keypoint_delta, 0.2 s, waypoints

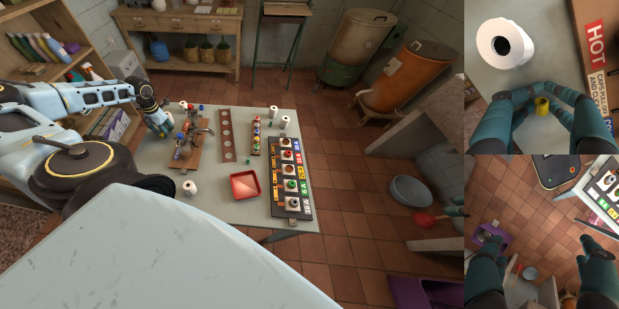R 456 294 21, 0 100 0, -54 0 84, 112, tips 19 -66 131, 19 66 131, -19 66 131, -19 -66 131. L -305 533 464, 1 100 1, 90 -1 -44, 0, tips 19 10 128, 19 -3 126, -19 -17 130, -19 16 130. Base. Head 35 57. Camera 549, 0 84 54, 100 0 0

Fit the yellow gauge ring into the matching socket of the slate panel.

R500500500500500500500500500 L500498499515499495485499510t500506503i500487506m500500501r500500501 B500500500
